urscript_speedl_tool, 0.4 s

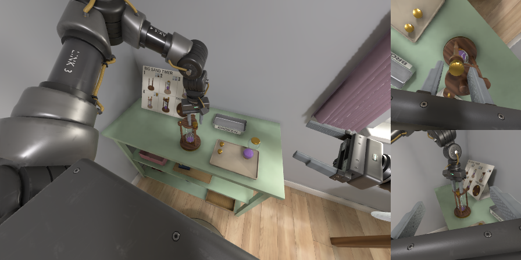R 285 267 201, -76 7 65, 64 -8 76, 110. L -1 436 433, 0 100 0, -99 0 -14, 42. Camera 1451, 0 75 66, 100 0 0

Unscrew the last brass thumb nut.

speedl(in_tool([0.000, 0.000, 0.000, 0.00, 0.00, 0.00]), a=5) # right
rq_move(0) # right
speedl(in_tool([0.000, 0.000, 0.024, 0.00, 0.00, 0.39]), a=5) # left
rq_move(158) # left
